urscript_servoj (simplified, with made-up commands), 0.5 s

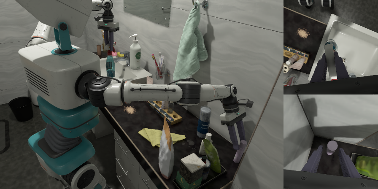R joints 97 56 -123 51 -100 76 104, 487 -679 104, -12 -49 -86, -97 24 0, 49. L joints 135 30 -122 81 -52 92 -128, 488 199 354, -1 0 -100, -19 98 0, 21. Torso joints 380. Base. Camera -342 -742 778, 67 53 -52, 64 -77 3
right: servoj([1.6887, 0.9706, -2.1512, 0.8886, -1.7448, 1.3346, 1.8082])
right: rq_move(158)
left: servoj([2.3610, 0.5279, -2.1294, 1.4208, -0.8992, 1.5978, -2.2407])
left: rq_move(214)
set_torso([0.380])
set_base([0.000, 0.000, 0.0000])

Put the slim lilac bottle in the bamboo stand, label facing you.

right: servoj([1.6039, 0.9532, -2.1388, 0.7998, -1.7207, 1.2615, 1.7705])
left: servoj([2.3619, 0.5283, -2.1291, 1.4209, -0.8990, 1.5986, -2.2406])
left: rq_move(222)
